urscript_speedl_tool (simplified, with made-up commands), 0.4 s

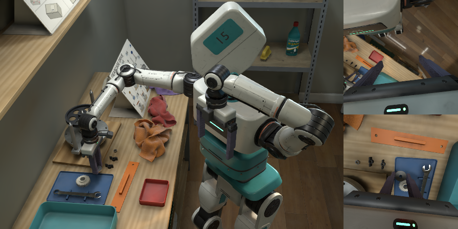R -384 1253 1272, 0 100 0, -21 0 -98, 39. L 107 882 990, 0 100 0, 60 0 -80, 128. Base. Camera 1330, -3 61 80, 100 4 0

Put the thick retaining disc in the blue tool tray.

right: speedl(in_tool([0.039, 0.062, 0.121, 0.00, 0.00, 0.01]), a=5)
right: rq_move(197)
left: speedl(in_tool([0.000, 0.000, 0.000, 0.00, 0.00, 0.00]), a=5)
left: rq_move(0)
set_base([0.000, 0.000, 0.000])
